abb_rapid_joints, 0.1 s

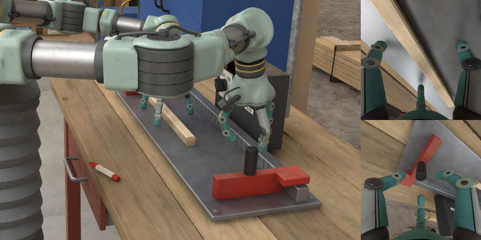R joints 93 35 -90 78 -121 97 104, 629 -216 143, 19 9 -98, -1 100 9, 70, tips 0 -43 147, 37 21 147, -37 21 147. L joints 76 37 -81 70 -134 105 0, 597 286 18, 0 0 -100, 100 0 0, 142, tips 0 82 147, 70 -41 147, -71 -41 147. Torso joints 421. Camera 74 -1267 619, 32 88 -35, 94 -33 5
T_ROB_R: MoveAbsJ [92.8,35.5,-89.9,78.3,-121.1,96.6,103.7], vmax, fine, tool0;
T_ROB_R: g_MoveTo 69.7;
T_ROB_R: Set_thumb [0.0,-43.0,146.7];
T_ROB_R: Set_index [37.0,21.5,146.9];
T_ROB_R: Set_middle [-37.0,21.5,146.9];
T_ROB_L: MoveAbsJ [75.6,36.8,-80.6,70.3,-134.1,104.7,-0.3], vmax, fine, tool0;
T_ROB_L: g_MoveTo 142.1;
T_ROB_L: Set_thumb [0.0,82.0,146.8];
T_ROB_L: Set_index [70.5,-40.6,146.6];
T_ROB_L: Set_middle [-71.2,-41.0,146.9];
Set_torso [421.2];

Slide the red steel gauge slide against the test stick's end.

T_ROB_R: MoveAbsJ [92.2,35.4,-89.9,78.1,-121.2,96.0,103.8], vmax, fine, tool0;
T_ROB_R: g_MoveTo 57.7;
T_ROB_R: Set_thumb [0.0,-35.0,146.7];
T_ROB_R: Set_index [29.5,17.4,146.9];
T_ROB_R: Set_middle [-29.5,17.5,146.9];
T_ROB_L: MoveAbsJ [76.3,37.0,-80.7,70.6,-134.0,105.4,-0.5], vmax, fine, tool0;
T_ROB_L: g_MoveTo 135.2;
T_ROB_L: Set_thumb [0.0,73.3,146.8];
T_ROB_L: Set_index [63.4,-36.6,146.6];
T_ROB_L: Set_middle [-63.7,-37.0,146.9];
